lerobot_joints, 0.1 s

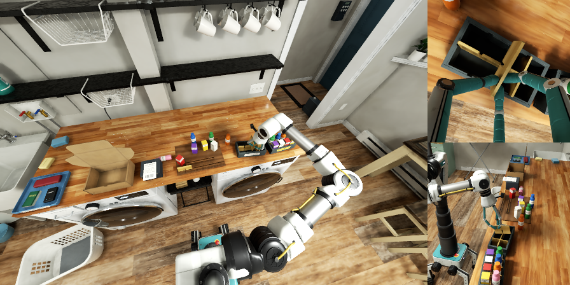R joints 120 70 -109 98 -91 83 -58, 563 -387 1143, 33 -7 -94, -9 -99 4, 7, tips 0 -6 199, 10 6 199, -10 7 200. Torso joints 419. Camera 54 -23 1935, 59 -10 -80, -18 -98 -1
{"j1.pos": 120.5, "j2.pos": 69.8, "j3.pos": -108.9, "j4.pos": 98.0, "j5.pos": -91.3, "j6.pos": 82.7, "j7.pos": -57.8, "grip.pos": 4, "thumb_x.pos": 0.0, "thumb_y.pos": -5.9, "thumb_z.pos": 199.4, "index_x.pos": 9.6, "index_y.pos": 6.2, "index_z.pos": 199.5, "middle_x.pos": -9.6, "middle_y.pos": 6.5, "middle_z.pos": 200.2, "t1.pos": 418.7}

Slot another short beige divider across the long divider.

{"j1.pos": 119.7, "j2.pos": 70.0, "j3.pos": -109.2, "j4.pos": 98.0, "j5.pos": -91.3, "j6.pos": 82.1, "j7.pos": -57.9, "grip.pos": 0, "thumb_x.pos": 0.0, "thumb_y.pos": -0.9, "thumb_z.pos": 197.4, "index_x.pos": 8.6, "index_y.pos": 4.2, "index_z.pos": 199.5, "middle_x.pos": -9.6, "middle_y.pos": 3.5, "middle_z.pos": 198.2, "t1.pos": 418.5}
